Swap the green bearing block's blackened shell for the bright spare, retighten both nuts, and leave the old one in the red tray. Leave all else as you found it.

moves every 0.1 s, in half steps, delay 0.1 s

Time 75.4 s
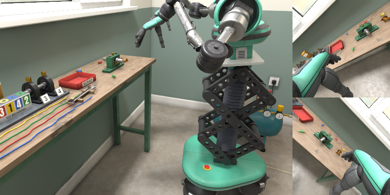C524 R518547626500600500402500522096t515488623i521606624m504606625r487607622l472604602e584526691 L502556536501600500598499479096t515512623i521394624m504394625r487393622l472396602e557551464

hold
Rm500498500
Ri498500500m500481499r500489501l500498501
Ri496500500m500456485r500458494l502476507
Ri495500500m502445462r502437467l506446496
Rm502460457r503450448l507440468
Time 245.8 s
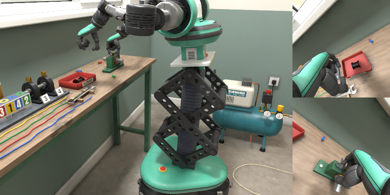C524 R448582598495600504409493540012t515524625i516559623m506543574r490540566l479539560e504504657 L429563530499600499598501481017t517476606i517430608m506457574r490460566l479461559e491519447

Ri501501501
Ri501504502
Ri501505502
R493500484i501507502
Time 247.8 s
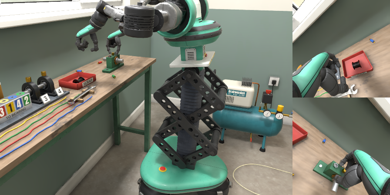C524 R448577598494600503406493535017t515525625i516570626m506544575r490540566l479539560e507501661 L428564529500600500598500481017t517476606i517430608m506457574r490460566l479461559e491519447

R485500494
R497500501499500502500
hold
R502498501
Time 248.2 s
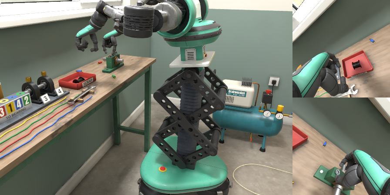C524 R444577596494600503406494535017t515525625i516570626m506544575r490540566l479539560e505502659 L428564529500600500598500481017t517476606i517430608m506457574r490460566l479461559e491519447

R503500490
R506502478498502499500
R505514480
R503526490
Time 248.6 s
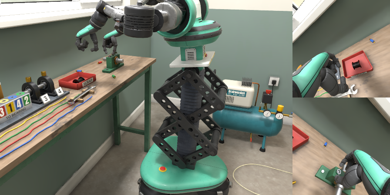C524 R444577594494600502407494535017t515525625i516570626m506544575r490540566l479539560e504502658 L428564529500600500598500481017t517476606i517430608m506457574r490460566l479461559e491519447

R509524505
R516512513
R515502515
R509500517i499498499
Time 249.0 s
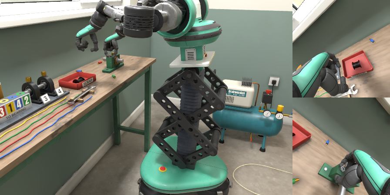C524 R446581594494600502407494535017t515525625i516571626m506544575r490540566l479539560e504504658 L428564529500600500598500481017t517476606i517430608m506457574r490460566l479461559e491519447

R511500518i499495499
R515500515
R518500508i500492498
R519500499i500491498
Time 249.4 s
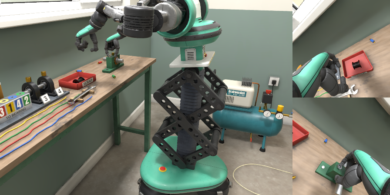C524 R447581597494600502407494536019t515525625i515574626m506544575r490540566l479539560e506504661 L428564529500600500598500481017t517476606i517430608m506457574r490460566l479461559e491519447

R518500492i501490498
R515498485i501490498
R515498477i501490498
R517498470i501491499
